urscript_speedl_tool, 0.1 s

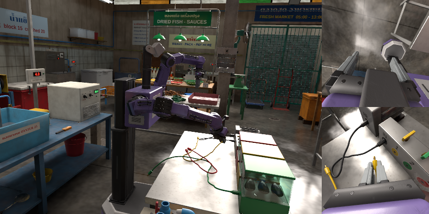R 412 499 1328, 45 75 49, 74 0 -68, 13. L 328 245 1936, 0 100 0, -25 0 -97, 94. Base. Camera 1357, 1 22 97, 100 -5 0

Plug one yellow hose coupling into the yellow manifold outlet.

speedl(in_tool([0.005, -0.015, 0.007, -0.49, -0.01, 0.55]), a=5) # right
rq_move(255) # right
speedl(in_tool([0.000, 0.000, 0.000, 0.00, 0.00, 0.00]), a=5) # left
rq_move(0) # left
set_base([0.000, 0.000, 0.00])
